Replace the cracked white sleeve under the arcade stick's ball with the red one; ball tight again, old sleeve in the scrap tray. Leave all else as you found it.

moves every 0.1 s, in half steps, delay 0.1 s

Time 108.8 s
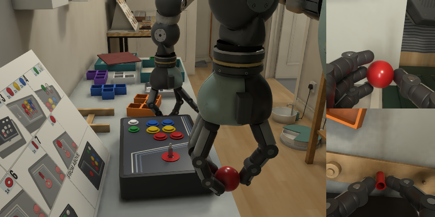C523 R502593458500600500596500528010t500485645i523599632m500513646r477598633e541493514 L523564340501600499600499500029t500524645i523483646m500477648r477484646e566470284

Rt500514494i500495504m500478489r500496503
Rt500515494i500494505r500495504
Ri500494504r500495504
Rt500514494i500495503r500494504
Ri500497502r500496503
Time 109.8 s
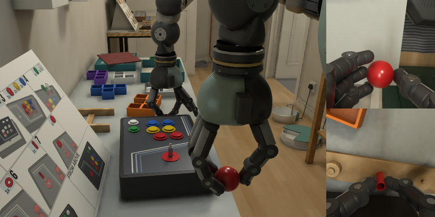C523 R502591458500600500596500528007t500487644i523584643m500511646r477588640e541492514 L523564340501600499600499500029t500524645i523483646m500477648r477484646e566470284

R501464499
R502448480r500493504e501464484
R503432459r500494503e498438462
R504432435e489440445
R504444415e478460437
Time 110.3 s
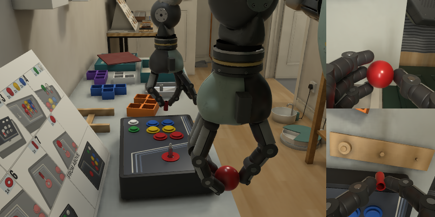C523 R502576449499600499596501528007t500487644i523584643m500511646r477579645e542481507 L523564340501600499600500500029t500524645i523483646m500477648r477484646e566470284

R502462402e469476426
R502476397e467482416
R505482394e476472407
R506482395e480474406
R506482395e481486407
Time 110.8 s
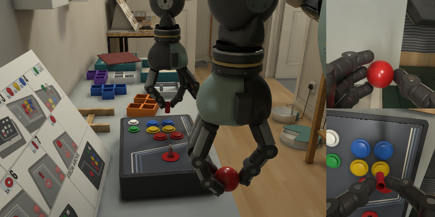C523 R503569421500600500596500528007t500487644i523584643m500511646r477578645e535474484 L523564340501600499600499500029t500524645i523483646m500477648r477484646e566470284

R505486397
R504496401
R502506411
R503510428
R503510450
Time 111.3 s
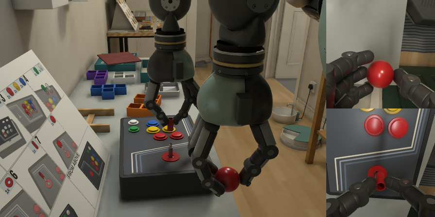C523 R503569397500600500596500528007t500487644i523584643m500511646r477578645e532474465 L523564340501600500600499500029t500524645i523483646m500477648r477484646e566470284

R504506476
hold
hold
hold
hold
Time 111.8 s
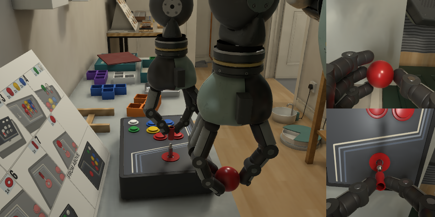C523 R504570392500600499596500528007t500487644i523584643m500511646r477578645e531476459 L523564340500600499600500500029t500524645i523483646m500477648r477484646e566470284

hold
R501504504
R500510506
R501512504
R501512501
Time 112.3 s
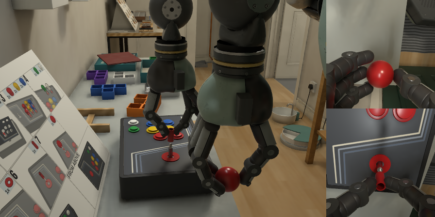C523 R503572393500600499596501528007t500487644i523584643m500511646r477578645e531477459 L523564340501600500600499501029t500524645i523483646m500477648r477484646e566470284

R501514501
R503514503
R503512503
R503512503
R501514501
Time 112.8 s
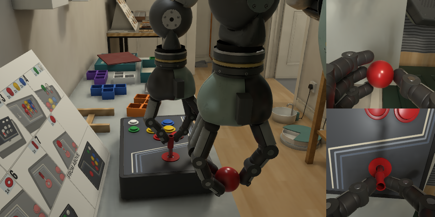C523 R503576393500600499596501528007t500487644i523584643m500511646r477578645e530479459 L523564340501600500600499500029t500524645i523483646m500477648r477484646e566470284

R501516501
R501518501
R501518501
R501516501
R503514503t500511496i500504498m500484493
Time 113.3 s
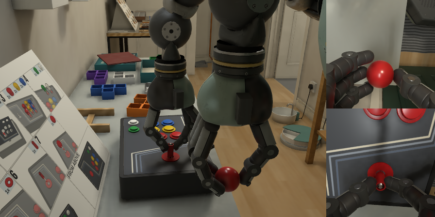C523 R503581393500600499596500528007t500487644i523584643m500511646r477578645e528482458 L523564340501600500600499500029t500524645i523483646m500477648r477484646e566470284

R503508503500498500500t500504499i500501499m500494498
R501502501500496500500t500499500i500499500m500501500
R501500501500496500500i500499501
Rt500499500i500497502
Rm500501500
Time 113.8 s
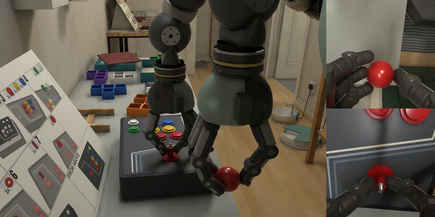C523 R503582393500600500595500530010t500485645i523584643m500513646r477578645e528483458 L523564340500600500600500500029t500524645i523483646m500477648r477484646e566470284

Rt500497500i500503499m500503500r500504498
Rt500492500i500510494m500508500r500511494
Rt500490500i500508495m500510500r500514492
R504498501t500493500i500512492m500507500r500514492
Ri500508494r500512492
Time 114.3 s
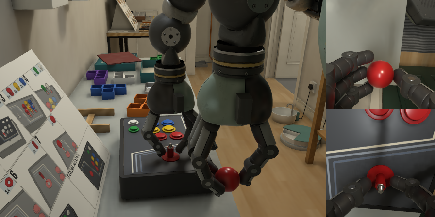C523 R503582393500600500595500530027t500477645i523591639m500522646r477591638e528483458 L523564340501600500600499500029t500524645i523483646m500477648r477484646e566470284

R503498503i500511491r500510492
Rr500507494
Ri500508493
Ri500507494
R503488503i500504496
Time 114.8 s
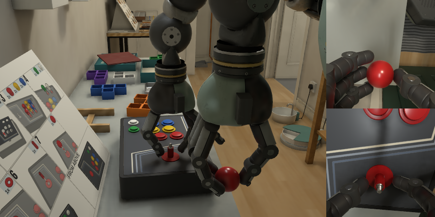C523 R503582393500600500595500530029t500476645i523599632m500523646r477602630e528483458 L523564340501600500600499500029t500524645i523483646m500477648r477484646e566470284

R503470503i500504496e510476498
R503448503i500502498e514466500
R501430504
R505430524
R510440554
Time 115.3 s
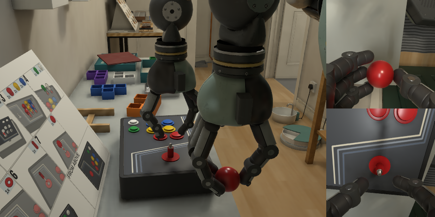C523 R504568394500600499595500530029t500476645i523603629m500523646r477602630e532474461 L523564340501600500600499500029t500524645i523483646m500477648r477484646e566470284

R513456576
R513474587
R512484583
R511488569
R509492545
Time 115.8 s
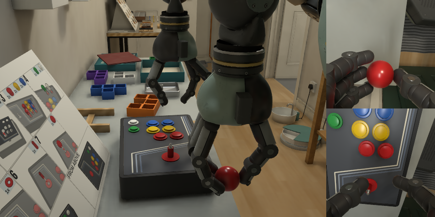C523 R506561415500600499595501530029t500476645i523603629m500523646r477602630e536470481 L523564340501600500600499500029t500524645i523483646m500477648r477484646e566470284

R506496520
R503498506
hold
hold
B500500497
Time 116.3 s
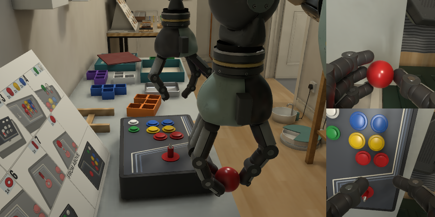C523 R507561417500600499595500530029t500476645i523603629m500523646r477602630e537470483 L523564340501600500600499501029t500524645i523483646m500477648r477484646e566470284

B500500486
B500500470
B500500454
B500500444
B500500436
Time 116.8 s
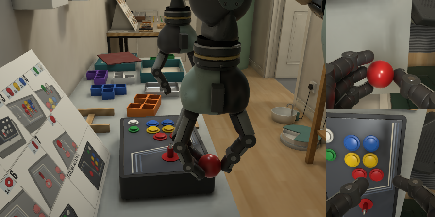C523 R509561433500600500598500518029t500476645i523603629m500523646r477602630e548470494 L515564354500600500599500488029t500524645i523483646m500477648r477484646e551470293

B500500430
B500500430
B500500434
B500500442
B500500451
